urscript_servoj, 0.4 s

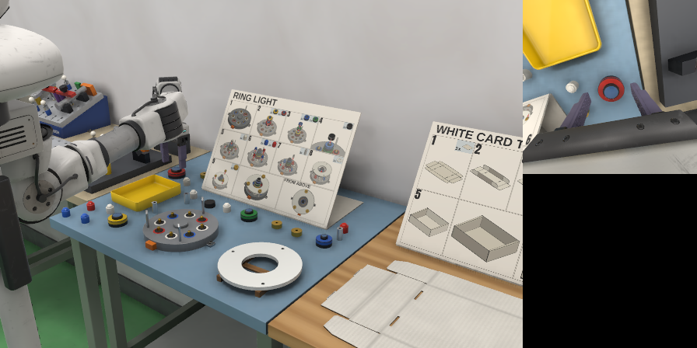R joints 1 96 -99 52 -79 87 -125, 854 282 51, -2 0 -100, 9 100 0, 72. Torso joints 594. Base. Camera -219 -927 668, 72 58 -38, 62 -78 -2
servoj([0.0172, 1.6806, -1.7298, 0.9019, -1.3746, 1.5252, -2.1809])
rq_move(88)
set_torso([0.594])
set_base([0.000, 0.000, 0.0000])

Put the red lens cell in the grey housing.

servoj([0.0054, 1.6673, -1.7346, 0.8825, -1.3838, 1.5100, -2.1882])
